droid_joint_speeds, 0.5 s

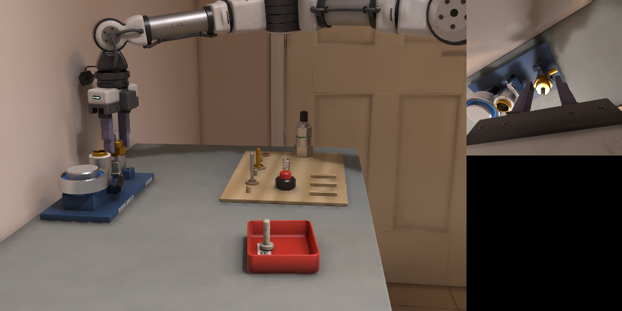R joints 32 92 -99 59 -83 82 -139, 901 -35 86, 1 0 -100, -25 -97 -1, 44. Torso joints 662. Base. Camera 474 1038 360, 16 -95 -26, -99 -16 -2

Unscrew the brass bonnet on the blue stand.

[0.00, 0.05, -0.07, 0.00, 0.08, -0.04, 2.08, 0.60, -0.004, 0.000, 0.000, 0.000]
